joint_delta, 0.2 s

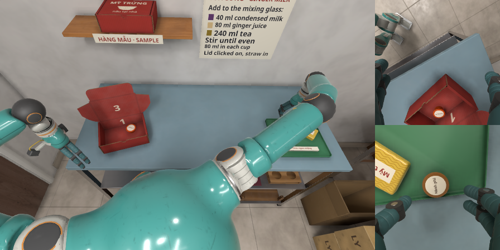R joints 63 109 -92 51 137 -68 -112, 267 -788 87, 1 -1 -100, 49 87 0, 71, tips 0 -44 146, 12 43 147, -12 44 147. L joints 100 82 -62 124 106 -94 -81, 394 231 205, -1 0 -100, 84 54 -1, 126, tips 0 75 146, 12 -74 146, -12 -74 147. Torso joints 437. Base. Camera -79 -18 833, 54 -26 -80, -41 -91 2

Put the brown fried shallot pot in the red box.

R480485489495524524490501t500500500i500500500m500500500 L500499500500500500500500t500500500i500500500m500500499 B500500500
